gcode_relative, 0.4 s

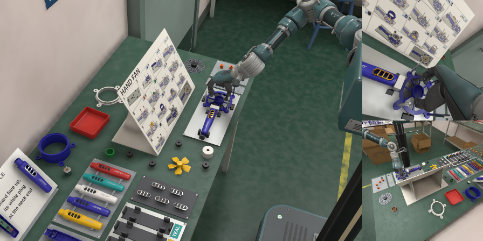R 520 -206 804, 0 0 -100, 99 -16 0, 46, tips 15 16 124, 23 77 125, 6 77 125, -10 40 66, -21 40 59. Base. Camera 292 1066 1963, 20 -67 -72, -94 -34 5

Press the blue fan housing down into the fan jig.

G91 G1 X0.1 Y-0.1 Z4.1 A0.0 B0.0 C0.0 S46.6
